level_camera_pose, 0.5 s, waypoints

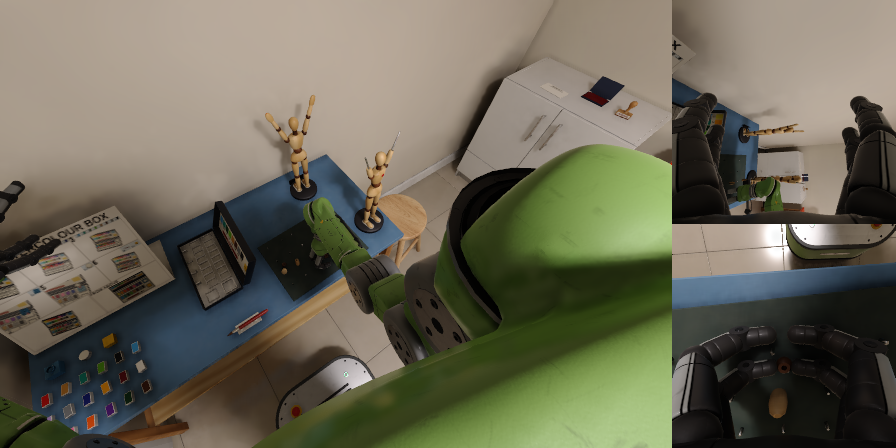R -24 894 417, 10 99 -14, -84 0 -54, 9, tips 18 -14 129, 18 11 129, -18 14 130, -18 -14 130. L -549 396 268, 5 19 98, 31 -94 17, 126, tips 19 74 147, 18 -74 146, -18 -74 147, -18 74 147. Base. Head -33 57. Camera 1643, 0 84 54, 100 0 0
R494724354510599486416500446009t500500500i500500500m500500500r500500500 L363599317505519598531406517126t500500500i500500500m500500500r500500500 B500500500 E500500

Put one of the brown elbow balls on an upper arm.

R494709356509599487416500446012t500500502i500503502m500500501r500501501 Lt500501500 E501500
